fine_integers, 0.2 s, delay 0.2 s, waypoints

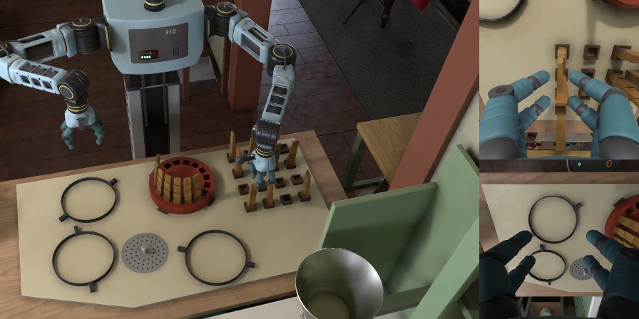R 393 -291 1139, 0 0 -100, 0 100 0, 65, tips 19 -40 131, 19 40 131, -19 41 131, -19 -40 131. L 594 224 1041, 0 0 -100, -100 0 0, 22, tips 19 19 131, 19 -19 131, -19 -19 131, -19 19 131. Base. Camera 1637 -260 2455, -61 24 -76, 28 96 7
39278,-29110,113933,4,-31397,-9,6452,1857,-4022,13112,1857,4050,13135,-1857,4050,13135,-1857,-4049,13136,59369,22369,104083,-22220,22154,33,2180,1857,1885,13131,1857,-1915,13107,-1857,-1914,13097,-1857,1911,13095,0,0,0

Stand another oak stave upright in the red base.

39293,-29109,113928,2,-31407,0,6413,1857,-4043,13097,1857,4041,13143,-1857,4041,13143,-1857,-4039,13143,59243,22340,103074,-22222,22157,28,1198,1857,1285,13131,1857,-1415,13107,-1857,-1414,13097,-1857,1411,13095,-9,7,-1
